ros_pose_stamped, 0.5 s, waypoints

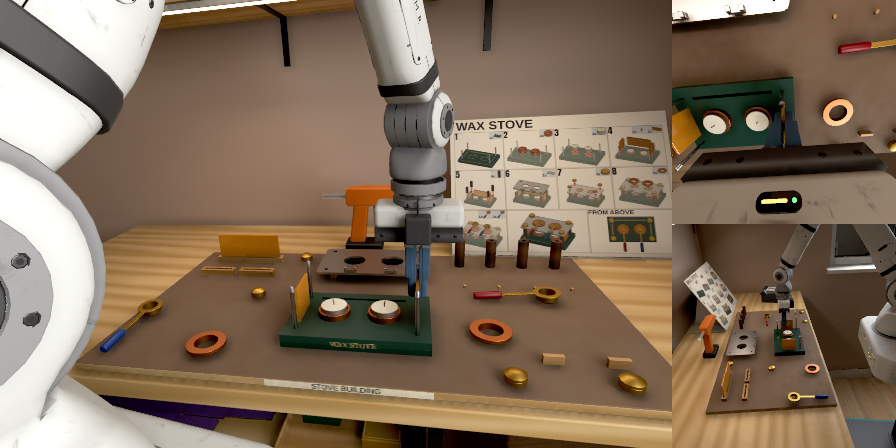R 499 -132 73, 0 0 -100, 14 -99 0, 3. Base. Camera -13 -204 329, 90 33 -30, 32 -94 -6
pose: {position: {x: 0.4987, y: -0.1319, z: 0.0726}, orientation: {x: -0.997, y: -0.071, z: -0.001, w: 0.002}}
gripper: {position: 0.0029}
base: {forward: 0.0000, left: 0.0000, turn_left: 0.000}

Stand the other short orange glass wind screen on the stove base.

pose: {position: {x: 0.4988, y: -0.1318, z: 0.0676}, orientation: {x: -0.997, y: -0.071, z: -0.001, w: 0.003}}
gripper: {position: 0.0000}
base: {forward: -0.0001, left: 0.0000, turn_left: 0.000}
